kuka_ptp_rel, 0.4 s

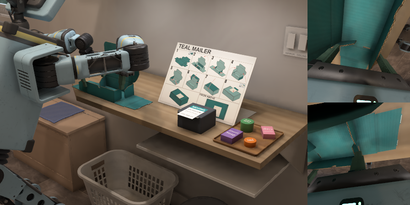R joints 120 31 -97 92 99 -80 60, 525 -117 74, -5 12 -99, 0 -99 -12, 0. L joints 108 29 -83 100 73 -89 -19, 530 99 61, 18 -3 -98, -98 0 -18, 110. Torso joints 402. Base. Camera -672 -1470 738, 67 64 -38, 68 -73 -2

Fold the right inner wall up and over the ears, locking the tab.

R: PTP_REL {A1 -0.22, A2 7.64, A3 -2.60, A4 0.16, A5 -3.20, A6 -0.27, A7 -7.58}
L: PTP_REL {A1 0.22, A2 0.06, A3 0.12, A4 0.15, A5 0.10, A6 -0.16, A7 0.06}
SET_torso({t1 -1.4})
